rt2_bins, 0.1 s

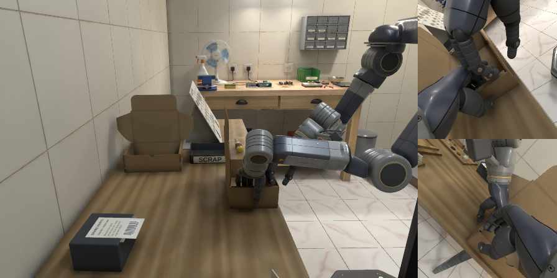R 491 79 882, 18 7 -98, 94 28 19, 30, tips 15 24 124, 21 69 124, 4 69 125, -12 71 121, -27 73 109. L 562 97 833, 0 0 -100, 1 100 0, 10, tips 15 -37 122, 21 -62 124, 4 -61 124, -12 -62 121, -28 -62 108. Base. Camera 699 874 1289, 0 -95 -32, -100 1 -1

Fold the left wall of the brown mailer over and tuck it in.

0 128 128 126 128 128 128 171 128 128 128 128 129 129 128 128 128 128 128 128 128 128 128 128 128 128 128 128 128 197 128 131 129 128 127 128 128 127 128 128 128 128 128 127 128 128 128 128
